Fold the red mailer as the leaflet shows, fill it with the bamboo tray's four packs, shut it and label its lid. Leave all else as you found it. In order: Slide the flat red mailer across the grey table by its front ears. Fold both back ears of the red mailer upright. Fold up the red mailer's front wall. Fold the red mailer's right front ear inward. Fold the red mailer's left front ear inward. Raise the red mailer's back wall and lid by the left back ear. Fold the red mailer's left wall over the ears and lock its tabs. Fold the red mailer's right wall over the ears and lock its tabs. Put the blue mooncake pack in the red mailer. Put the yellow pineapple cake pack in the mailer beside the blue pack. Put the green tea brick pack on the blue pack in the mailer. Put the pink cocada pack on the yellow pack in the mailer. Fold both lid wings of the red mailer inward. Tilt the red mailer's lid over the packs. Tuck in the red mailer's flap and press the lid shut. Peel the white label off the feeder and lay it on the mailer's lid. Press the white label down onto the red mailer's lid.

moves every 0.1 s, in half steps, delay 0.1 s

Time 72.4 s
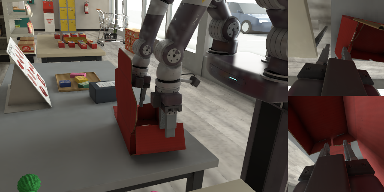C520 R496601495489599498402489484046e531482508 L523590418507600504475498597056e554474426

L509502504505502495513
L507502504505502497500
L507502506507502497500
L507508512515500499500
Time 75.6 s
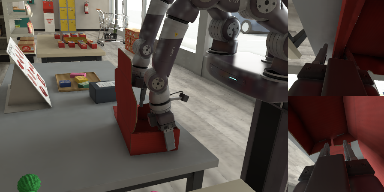C520 R496601495489599497402489485046e531482508 L527612439523597507474499597054e540493437

L507510497500500500460
L511520496500500500460
L511518496498500500460
L509512498498500500474
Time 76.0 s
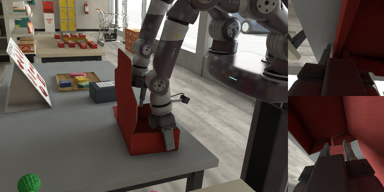C520 R496601494489599497402489485046e531482508 L527613439522597507475499597025e539494436

hold
L508512500497498497500
hold
hold
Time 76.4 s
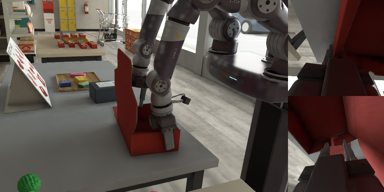C520 R496601494489599497402489485046e531482508 L527613439522597508475498597020e539493436

hold
hold
L508512500497500497510
hold
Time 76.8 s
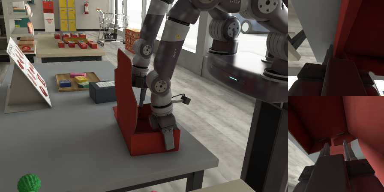C520 R496601494489599497402489485046e531482508 L527613439522597508475498597020e539493436

hold
hold
hold
L500500500498500500491
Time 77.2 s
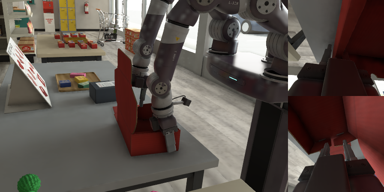C520 R496601494489599497402489485046e531482508 L528615439523597507475499597030e539495436

hold
hold
L500500500500500500497
hold
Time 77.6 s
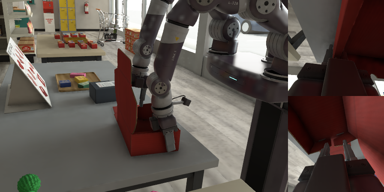C520 R496601494489599497402489485046e531482508 L528615439523597507475499597022e539495437

hold
L500500500498500500490
L500500500498500500490
L498500500498500500491
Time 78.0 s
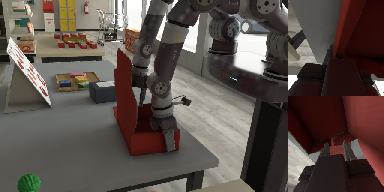C520 R496601494489599497402489485045e531482508 L528615439523597507475499597018e539495436

L498500500498500500491
L498500501498500500491
hold
hold
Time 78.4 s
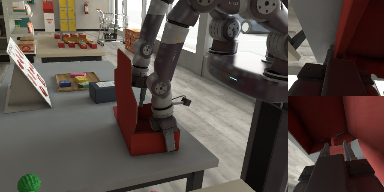C520 R496601494489599497402489485045e531482508 L529615438523597507475499597016e539495436

L500500502498500500510
L500500502498500500505
hold
hold
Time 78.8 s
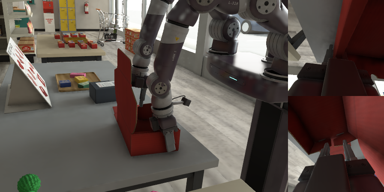C520 R496601494489599497402489485045e531482508 L528615439523597506475500597021e539495437

hold
hold
L500500500500500500479
hold
hold
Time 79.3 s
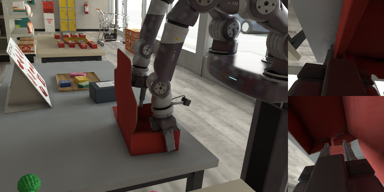C520 R496601494489599497402489485045e531482508 L529615439523597507475499597015e539495436

hold
hold
hold
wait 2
L505498505505500481507
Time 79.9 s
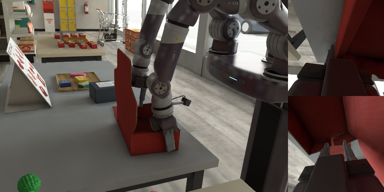C520 R496601494489599497402488485045e531482508 L529615438523597506474500597013e539495436

L513496507511500463500
L511500507510502467500
L505510503
L503518503502500490500
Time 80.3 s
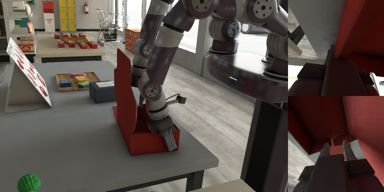C520 R496601494488599497402488485045e531482508 L530614439537592510474500597014e537499435

L501522502
hold
L503520503502500490507
hold
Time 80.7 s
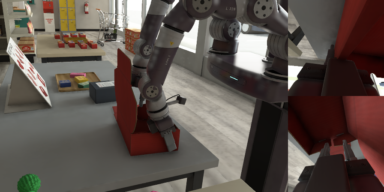C520 R496601494488599497402488485045e531482508 L530615439536593510474500597014e537499435

hold
hold
hold
R501498502500500500460 L505516503503500486510
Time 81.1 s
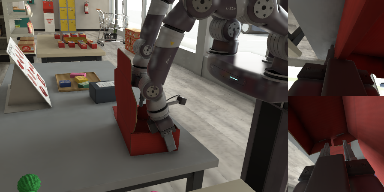C520 R496601494488599497402488485045e531482508 L530615439535593509474500597014e537499436

R501482506500504500460 L505516503503500486503
R490464526499522498476
R484454550495546495500
R482464570496562493500
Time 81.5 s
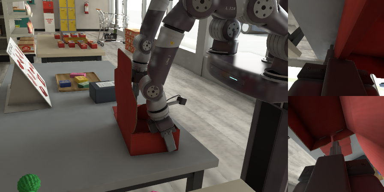C520 R495595500490599497401490501000e533477513 L529615439534593510474500597017e537499435

R481480580496572493500 L507516504504502484500
R480500584496576493500
R484518585497576493500
R489540584498576491500
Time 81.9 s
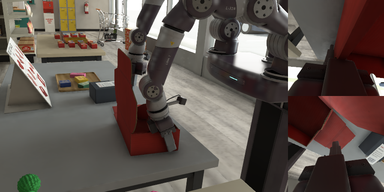C520 R492594517494600499415495552000e530477523 L529615439534593510474499597017e537499435

R493554585500578492500
R495562585499578494500 L506514501
R493562583501574496500 L506512501
R495552567501560496500 L506510501
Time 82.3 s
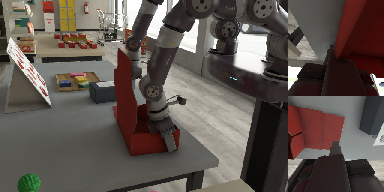C520 R491606534499600500455500589000e523486534 L529615439535593510474499597017e537499435

R497538549501544496500 L508508502
R498520524500524498500
R500506508
R500498500502502500500
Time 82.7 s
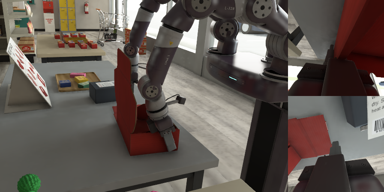C520 R490611541500600500474501597000e521491539 L529615439536593510474499597017e537499435

hold
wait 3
R500500498
R499500498
R499500498
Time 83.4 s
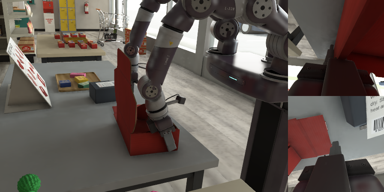C520 R490611541500600500475500597000e521491538 L529615439536593510474499597017e537499435

hold
R500500498
hold
R499510496
R496530489500498502500
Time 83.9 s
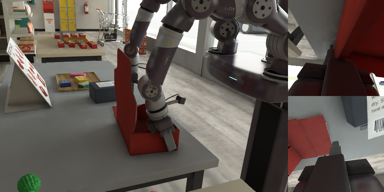C520 R490612540500600500475500597000e520491538 L529615439536593510474499597017e537499435

R495538485
R497532487
R497522493
R500516498
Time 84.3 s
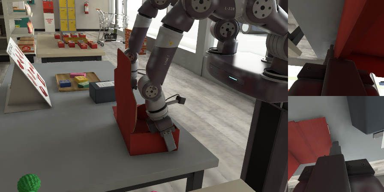C520 R489619538500600500474500596000e518497537 L529615439536593510474500597017e537499435

R501510494
R503504488
R504500484
R503494486
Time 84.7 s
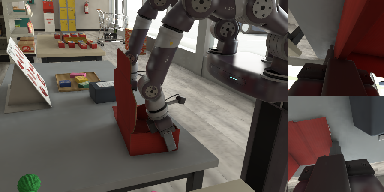C520 R489619537500600501474499596000e518498536 L529615439536593510474499597017e537499435

R502486490
R505480489
R505474487
R506470483
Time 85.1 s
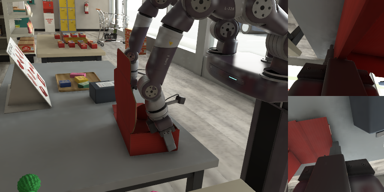C520 R489615537499600501474499596000e519494535 L529615439536593510474499596017e537499435

R508462475
R510454465499500498500
R515446452499500496500
R518442439497500493500
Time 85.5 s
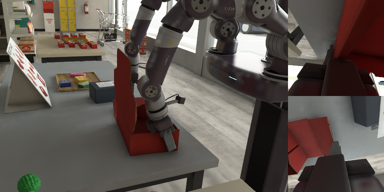C520 R491606531500600502474498596000e523486531 L529615439536593511474499596017e537499435

R521442429497500493500
R521440429499500494500
R519446437
R516460448499500496500
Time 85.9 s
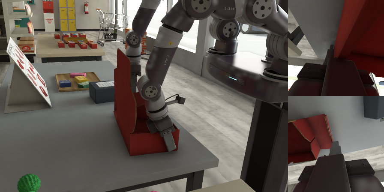C520 R495594518504600502474499596000e529477523 L529615439536593510474500597017e537499435

R510474465
R504488482
hold
hold
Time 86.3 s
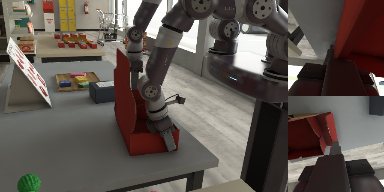C520 R496590513505600502474500596000e531475521 L529615439536593510474500597017e537499435

hold
R503518513492498490540
R507536522482498479540
R514542511469498474540
R518536494460498476540
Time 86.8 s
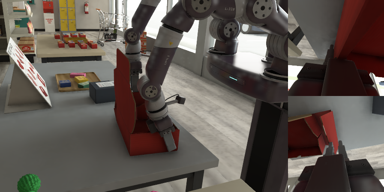C520 R496594516512599496473507596033e527479524 L529615439536593510474500597017e537499435

R522530474453498481540
R525526463450498486513
R525522456451500489500
R524518460457500490500
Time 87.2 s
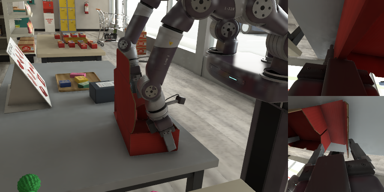C520 R501601511527588462476545586084e520491534 L529615439536593510474499597017e537499435

R519510474473500494500
hold
hold
hold
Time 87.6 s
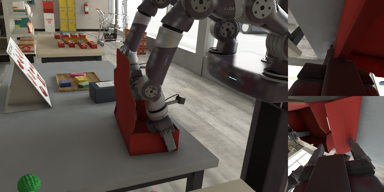C520 R504603506530580448478559578084e519495535 L529615439536593510474499597017e537499435

R488504518525502506500
R472508541550504516500
R462506549560504522500
R460502546558504524500
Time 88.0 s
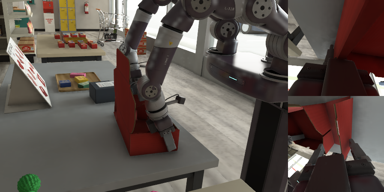C520 R500604512523591467476539589084e521490531 L529615439536593510474500597017e537499435

R471498528537504517500
hold
R497498503
R500498502502498500500
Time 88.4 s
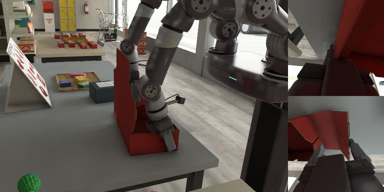C520 R496604517514598487475517595084e522487527 L529615439536593510474500597017e537499435

hold
hold
R497500503502500500460
R492500508502500500460
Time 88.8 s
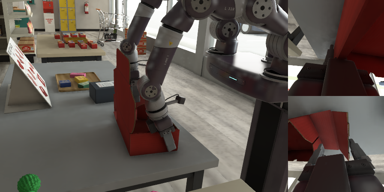C520 R496604517514598488474516595081e522487527 L529615439536593510474500597017e537499435

R494500507500500500460
R498498500502500500460
R502482490509500504473
R506464481517500506500
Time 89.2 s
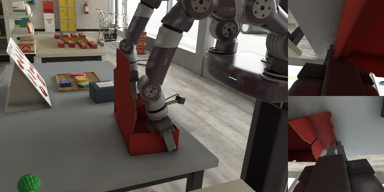C520 R495604518514598489474515595003e522488528 L529615439536593510474500597017e537499435

R509456471521500507500
R510458465521500507500
R509462461519500506500
R510466457516500504500
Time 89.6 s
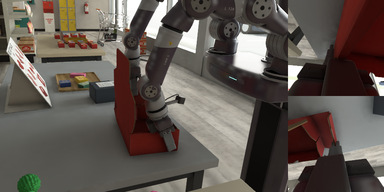C520 R496595513509599507475495597002e529479517 L529615439536593510474500597017e537499435

R513470454516498504500
R514476450516498504500
R514482448516498504500
R515488446514500503500
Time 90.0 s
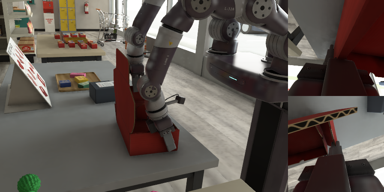C520 R498589505505597522475479595003e534477507 L529615439537593510474500597017e537499435

R515494446512500503500
R514498448510500502500
R510504465503500503500
R504508484
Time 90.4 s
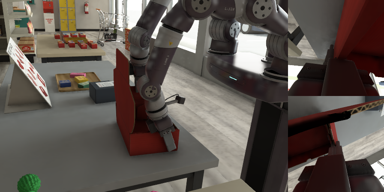C520 R501586495502594535476467591003e536478499 L529615439537593510474500597017e537499435

hold
hold
hold
R500510500
R496512516486500497500
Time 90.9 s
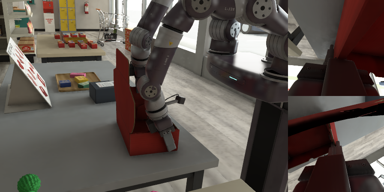C520 R501586495502594535476467591004e537478499 L529615439537593510474500597017e537499435

R490514535479500495500
R488516544473500494500
R488520544471500491500
R490522541471500491500
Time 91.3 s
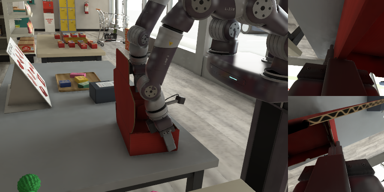C520 R499588502504597522475480595004e534476509 L529615439537593510474500597017e537499435

R491524539471500491500
R491528539471500491500
R492528535473500492500
R495520519481500494500
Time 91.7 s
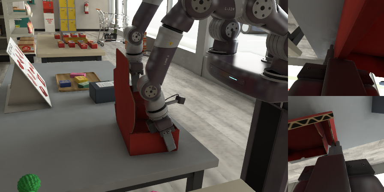C520 R496592511509600504474498596003e529478519 L529615439537593510474499597017e537499435

hold
hold
hold
R501504494499500498540
